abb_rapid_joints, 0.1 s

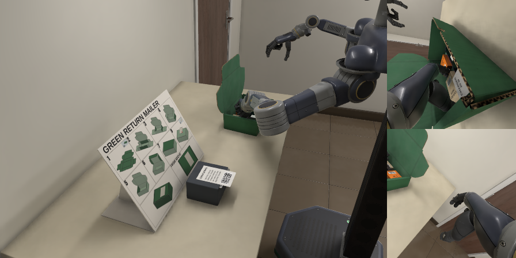R joints 95 84 -76 103 99 -57 -15, 463 -380 200, 20 7 -98, 92 34 21, 80, tips 15 -1 124, 24 94 125, 6 94 125, -10 40 66, -22 39 60. L joints 43 76 -109 98 59 -25 -33, 520 49 19, 59 0 -81, 0 100 0, 90, tips 15 4 124, 23 -104 125, 6 -98 125, -10 -41 62, -22 -40 56. Torso joints 568. Base. Camera 102 1275 742, 40 -76 -51, -89 -46 -2
T_ROB_R: MoveAbsJ [94.8,84.1,-76.2,103.5,98.6,-56.7,-14.5], vmax, fine, tool0;
T_ROB_R: g_MoveTo 80.2;
T_ROB_R: Set_thumb [14.6,-0.9,124.0];
T_ROB_R: Set_index [24.0,94.4,125.0];
T_ROB_R: Set_middle [6.4,94.2,125.5];
T_ROB_R: Set_ring [-9.8,40.2,65.7];
T_ROB_R: Set_little [-21.6,39.2,59.5];
T_ROB_L: MoveAbsJ [43.4,76.2,-108.9,98.5,59.0,-24.9,-32.8], vmax, fine, tool0;
T_ROB_L: g_MoveTo 89.5;
T_ROB_L: Set_thumb [15.2,3.6,124.1];
T_ROB_L: Set_index [23.4,-103.9,124.9];
T_ROB_L: Set_middle [6.4,-98.0,125.3];
T_ROB_L: Set_ring [-9.7,-41.1,62.4];
T_ROB_L: Set_little [-21.7,-40.2,56.5];
Set_torso [567.8];
Set_base [0.0,0.0,0.0];

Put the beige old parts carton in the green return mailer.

T_ROB_R: Set_thumb [14.6,-1.1,123.9];
T_ROB_R: Set_index [24.0,94.6,125.0];
T_ROB_R: Set_middle [6.3,94.1,124.7];
T_ROB_R: Set_ring [-9.8,40.2,65.8];
T_ROB_R: Set_little [-21.4,39.2,59.6];
T_ROB_L: MoveAbsJ [43.2,76.2,-108.9,98.5,58.8,-25.1,-32.6], vmax, fine, tool0;
T_ROB_L: g_MoveTo 89.2;
T_ROB_L: Set_thumb [15.5,3.9,124.1];
T_ROB_L: Set_index [24.5,-104.7,124.8];
T_ROB_L: Set_middle [6.3,-96.9,125.3];
T_ROB_L: Set_ring [-9.7,-41.0,64.2];
T_ROB_L: Set_little [-21.6,-40.2,57.9];
Set_base [-0.1,-0.1,0.0];
